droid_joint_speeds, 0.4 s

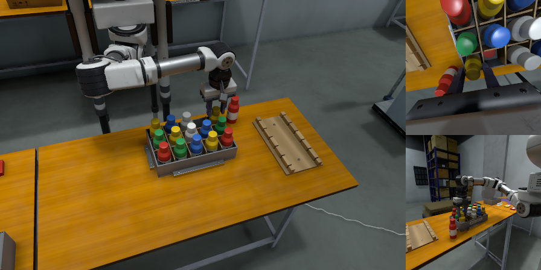R joints 30 109 -78 121 -68 90 94, 560 227 110, 0 1 -100, -1 -100 -1, 40. Torso joints 594. Base. Camera 1255 -124 824, -62 28 -73, 34 94 6

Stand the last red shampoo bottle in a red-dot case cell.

[-0.02, 0.12, 0.17, -0.12, 0.18, 0.12, -0.02, 0.56, 0.000, 0.000, 0.000, 0.000]
